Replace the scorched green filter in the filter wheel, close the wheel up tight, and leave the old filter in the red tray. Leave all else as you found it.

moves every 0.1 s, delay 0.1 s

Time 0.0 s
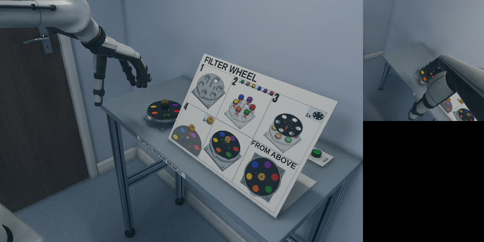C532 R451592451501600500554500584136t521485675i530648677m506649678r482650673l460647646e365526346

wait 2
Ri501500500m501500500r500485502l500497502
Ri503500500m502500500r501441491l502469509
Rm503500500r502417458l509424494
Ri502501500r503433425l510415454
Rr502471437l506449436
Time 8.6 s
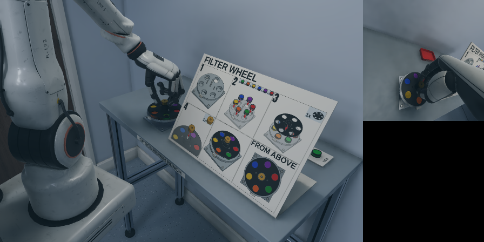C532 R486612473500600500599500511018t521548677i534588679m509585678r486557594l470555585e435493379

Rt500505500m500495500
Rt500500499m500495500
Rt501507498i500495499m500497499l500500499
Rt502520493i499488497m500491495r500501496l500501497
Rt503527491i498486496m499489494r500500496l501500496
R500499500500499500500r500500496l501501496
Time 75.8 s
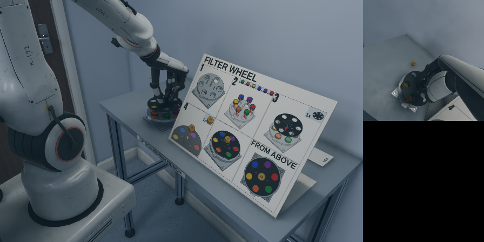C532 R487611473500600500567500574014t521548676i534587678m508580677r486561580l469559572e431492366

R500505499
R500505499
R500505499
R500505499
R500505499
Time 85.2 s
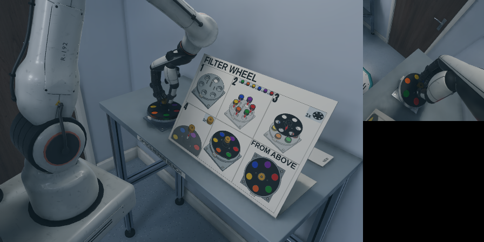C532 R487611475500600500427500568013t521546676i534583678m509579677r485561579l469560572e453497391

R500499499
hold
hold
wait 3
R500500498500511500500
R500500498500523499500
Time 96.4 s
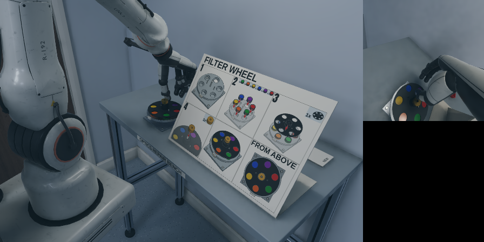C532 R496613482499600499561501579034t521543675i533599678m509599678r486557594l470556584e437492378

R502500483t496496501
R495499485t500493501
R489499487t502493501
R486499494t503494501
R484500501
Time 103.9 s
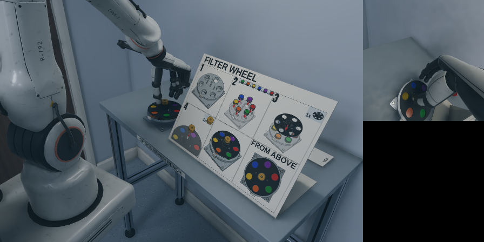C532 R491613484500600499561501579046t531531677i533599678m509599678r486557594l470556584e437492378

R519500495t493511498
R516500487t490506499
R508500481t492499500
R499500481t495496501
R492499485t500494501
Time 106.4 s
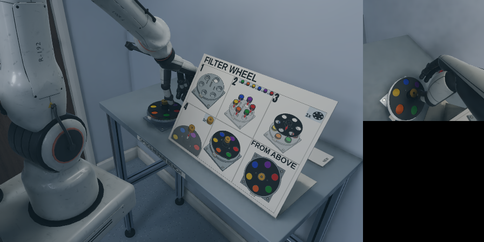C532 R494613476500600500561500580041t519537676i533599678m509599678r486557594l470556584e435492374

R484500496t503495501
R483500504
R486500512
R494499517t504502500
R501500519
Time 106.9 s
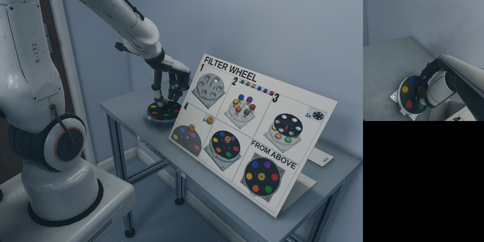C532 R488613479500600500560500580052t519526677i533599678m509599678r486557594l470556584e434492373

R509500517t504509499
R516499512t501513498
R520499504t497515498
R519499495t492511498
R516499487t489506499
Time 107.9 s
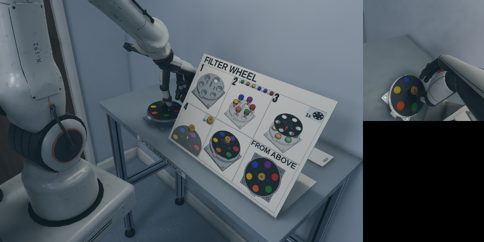C532 R492613475500600500560500580043t519535676i533599678m509599678r486557594l470556584e434492372

R486500501
R493499502t503499500
R498499501
Rt504502500
hold
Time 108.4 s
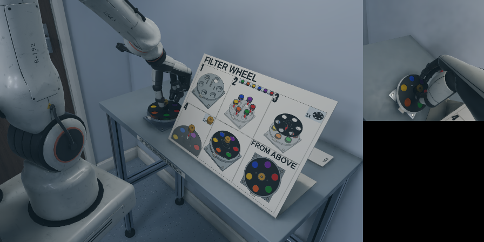C532 R490613476500600500560500580047t521531677i533599678m509599678r486557594l470556584e433492371

R499499499500499500500t501502500i500494500m500496501
R496499496500496500500m500496500
R495498494500493500500i500494500m500495500
R495498493500492500500t500507499i500498499m500498499
R496499494500494501500t501515497i499495498m500495498r500501497l500500497
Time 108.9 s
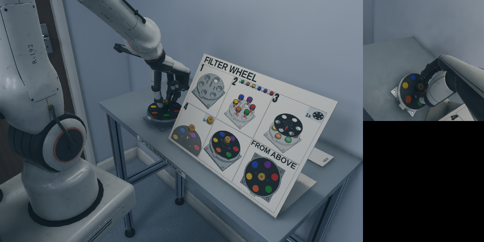C532 R487613474501600500552500585035t522537677i533592678m509594677r486557594l470556584e432492368

R498499497500497501500t500504500i500495500m500496500r500501500l501500500
R499499499t499502501i500498501r500500501l500500501
Rt499500501i501498501m500497501
Rt500504500i500496500m500496500
Rt500505500i500495500m500495500
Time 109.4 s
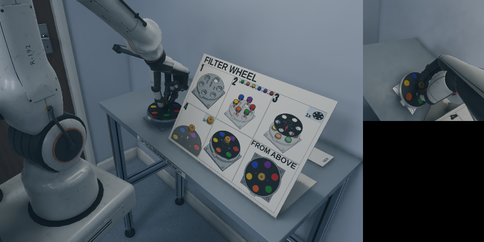C532 R487613473500600500551500586023t521543677i534587678m509588678r486557594l469556585e432492368

Rt500505500i500495500m500495500
Rt500505500i500500499m500495500
Rt500499500i500501499m500495500
Rm500495500
Rt500503499m500499500
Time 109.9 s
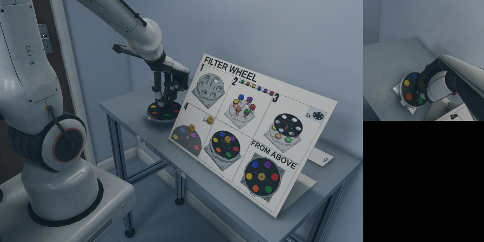C532 R487613473500600500551500586018t521544677i534587678m509580678r486557594l469556585e432492368

Rt501517496i499493498m499495497r500500498l501500498
Rt502523493i498490497m499492495r500500496l501501496
R500499499500502500500t502526491i498488496m499490494r500500496
R500499499500507500500t503528490i497486496m500489495r500500496l501501496
R500499500500510500500t503531489i497484495m500487494r500500496l501501497
R500499500500512500500t503525491i497487495m500489495r500501496l501501497
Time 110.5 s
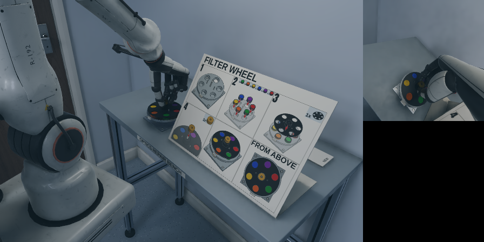C532 R487613473500600500558500582012t521548676i534585678m509580677r486557588l470557579e431492367

R499500499500514500500t504528490i497486495m499488494r500501496l500501497
R499500499500516500500t505533487i497484494m499486493r500501496l500501497
R500500499499518500500t505534486m499485492r500501496l500501497
R500500499499519500500t506534487m499484492r500501496l500501497
R500500499499518500500t507530489i496486495m499485493l500501497
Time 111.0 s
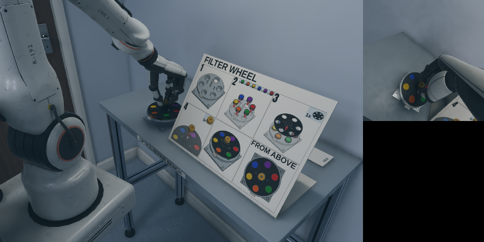C532 R486613473500600500580500560012t518549676i535584677m509582678r486559582l469559574e432492369

R501500498499518500500t508529489i496487495r499502498
R501499499500519500500t507530489i496486495
R500499499500519500500t506534486i497483493r499502499
R500499500499518500500t505534486
R501499500499518501500
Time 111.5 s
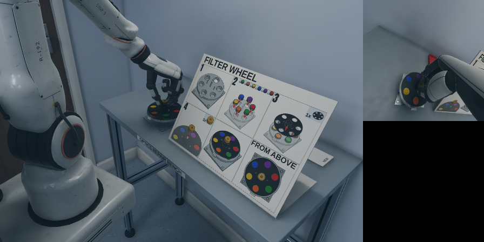C532 R486613473501600501595499533011t521549676i534585678m508578677r486560580l469560572e434492375

R501499500500519501500i496483494
R501499499500519500500
R500499499499518500500
R501500499499518501500
R501500499500518501500
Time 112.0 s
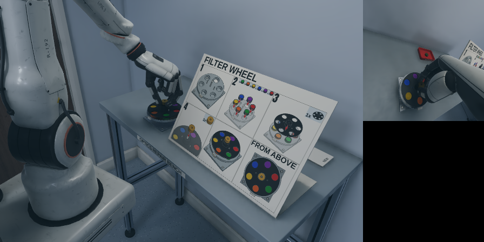C532 R486613473501600500600499498012t520549676i534584677m508580678r485561579l469560572e435493384

R501499498500519501500m499485492
R500500498499519501500
R501499498499519501500
R501499499500519501500
R501499498500519501500t508535487m500488494
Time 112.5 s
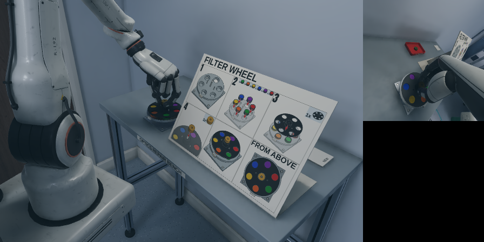C532 R486613473501600500593499464011t520548676i534584677m508578677r485561579l469560572e437496395

R501499498500519501500
R501499499500517501500
R501499499499510501500
hold
R501500498500501501500
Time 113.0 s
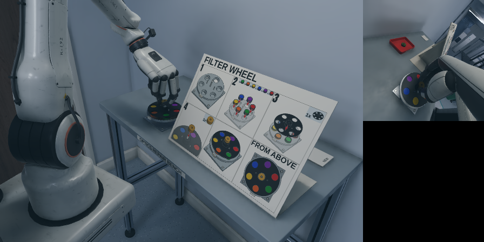C532 R485613473501600499581499441012t520548676i534584678m508579677r485561579l469560572e439498401

hold
R501499498501501501500
R501499498500508501500
R501500498500515500500
R501500499500518500500
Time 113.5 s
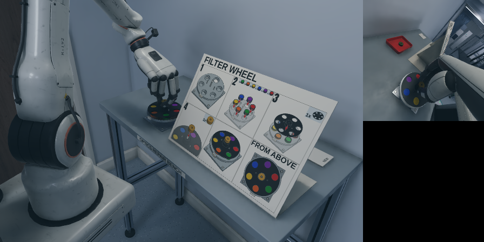C532 R485613473501600500571499429012t520548677i534584677m508580677r485561579l469560572e440499404

R501500499500519501500
R501500498500519501500
R500500498501519501500
R500500498501519501500
R501499498500517501500
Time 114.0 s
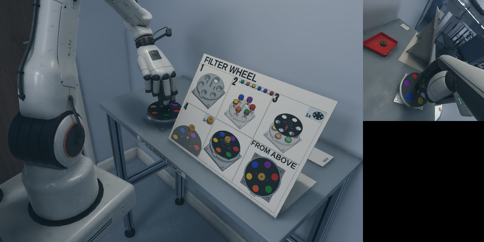C532 R485613474501600500545499411012t520548677i534584677m508579677r485561579l469560572e443503412

R501499498500510501500
Rt509535485i496483493
hold
hold
R501499498500508501500
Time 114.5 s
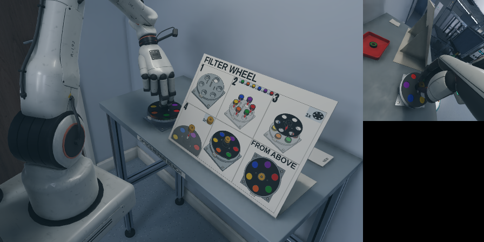C532 R485613474500600500536499407012t522548676i533585678m508579677r485561579l469560572e444504413

R501499498500516500500
R501499498500519500500
R501499498501519501500
R501499498501519501500
R501499499501519501500t506535486
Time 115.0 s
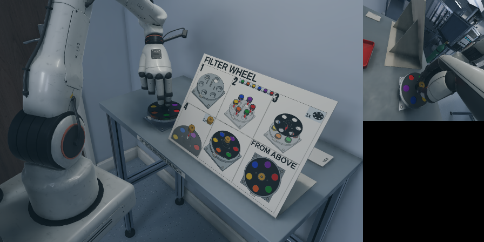C532 R485613474501600499501499400012t522548676i533584677m508580677r485561579l469560572e449508418

R501499499501518501500
R500499498501517501500
R500499498501511501500
R500499498501504501500
hold
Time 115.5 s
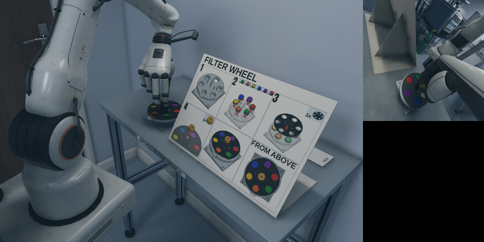C532 R486613474500600499482499402013t520548676i533584677m508581678r485561579l469560572e452510419

hold
R500499499501508500500
R500499499501515500500
R499499499501511501500
R500499498
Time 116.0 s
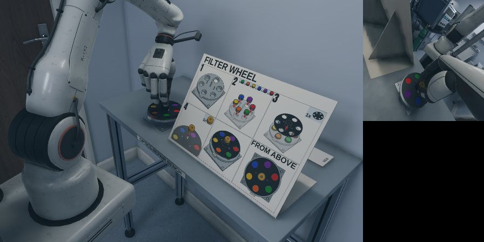C532 R486613474501600499468500405012t520549676i533584677m508580678r485561579l469560572e454511420

hold
hold
Rt504518495i499491497m500493497
R499498498t499500500i500499500m500499500
Rt500499500i500501500m500501500
R500498499t500499500i499502500m500502500
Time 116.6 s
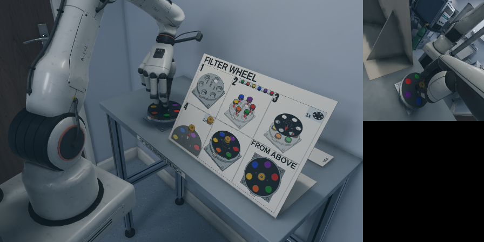C532 R486613474500600500468500405015t520546677i534585678m508581678r485561579l469560572e454511419

R500497499t501500500i499502500m500503500
Rt501499500i500503500m500503500
Rt501493499i500510500m500511500r500500504l501498504
Rt501488499i501512500m500513500r500498505l500498504
Rt501491500i501507500r500497510l501497508
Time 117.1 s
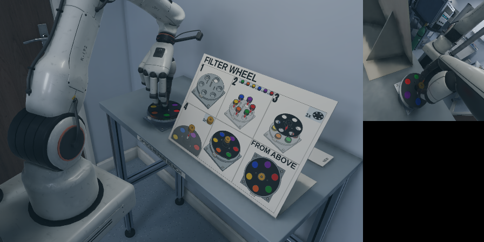C532 R485612474500600500468500405034t521539676i533596678m508592678r486560583l469558575e454510419

Rt500497500l500499505
R500499499500498500500t500503500i500498500m501500500r500499508l501498507
R500499499500488500500t500505500i499500500m501498500
R499500499500477500500t501513498i499496499m500494498r500500499l501500501
R499500499500465500500t500501500i500500501m500499500r500500501l501500501
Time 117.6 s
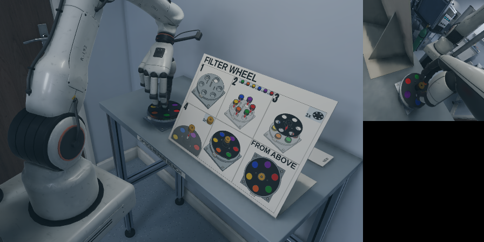C532 R486612474500600500480500402036t521539676i533597678m509595678r486557593l470555584e451509419

R500500499500457500500t501508499i500495500m500496499r500500498l501501499
R499499498500454500500t499494501i501500500m500503501r500500502l500500502
R499498497500454499500l500500501
R500498497500454499500
R501499498500454500500
